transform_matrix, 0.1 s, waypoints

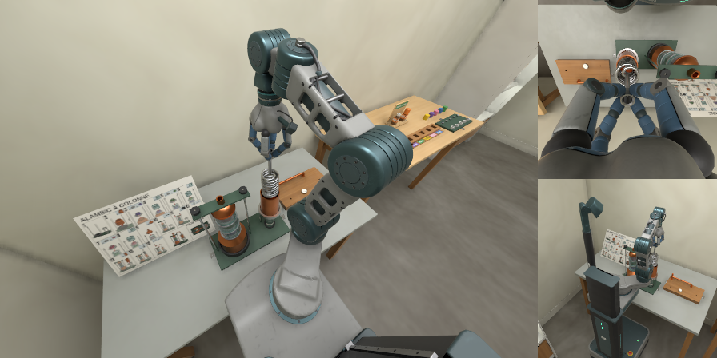R 381 -103 478, 0 0 -100, 71 70 0, 16, tips 0 -17 157, 18 0 157, 0 18 157, -18 0 157. Base. Camera 8 123 838, 57 -34 -75, -51 -86 0
matrix: -0.705 0.710 -0.003 0.381 0.710 0.705 -0.003 -0.103 0.000 -0.005 -1.000 0.478; gripper: 0.016; thumb: 0.000 -0.017 0.157; index: 0.018 0.000 0.157; middle: 0.000 0.018 0.157; ring: -0.018 0.000 0.157
base: 0.000 0.000 0.000

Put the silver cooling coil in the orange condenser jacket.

matrix: -0.697 0.717 0.004 0.380 0.717 0.697 0.007 -0.103 0.002 0.007 -1.000 0.468; gripper: 0.002; thumb: 0.000 0.005 0.144; index: -0.016 -0.001 0.133; middle: 0.001 -0.016 0.133; ring: 0.014 0.000 0.136
base: 0.000 0.000 0.001
